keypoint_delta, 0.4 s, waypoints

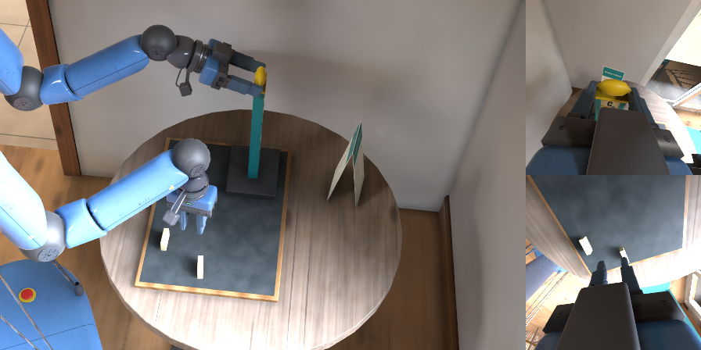R -77 1439 1018, 0 100 0, 97 0 -25, 28. L 51 1236 1261, 93 36 -6, -7 0 -100, 59. Base. Camera 1577, 4 78 63, 100 -5 0

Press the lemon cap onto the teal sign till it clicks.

R499500500 L501499501501500510500501490 B500500500
